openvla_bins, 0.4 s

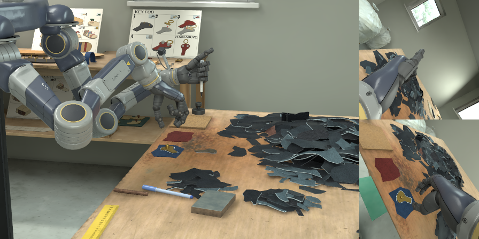R -30 10 1700, 0 97 26, 93 -9 35, 31, tips 15 24 124, 23 70 125, 6 69 125, -10 40 66, -21 39 60. L 96 -187 1997, 41 -4 -91, -89 18 -41, 0, tips 67 -94 80, 23 -47 59, 5 -44 52, -12 -42 46, -29 -43 48. Base. Camera 532, 0 -97 -25

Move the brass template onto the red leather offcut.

122 151 152 128 105 123 62 128 133 128 128 125 128 128 125 128 128 128 127 128 128 128 128 128 128 128 128 128 0 128 128 128 128 128 128 128 128 128 128 128 128 128 128 128 128 128 128
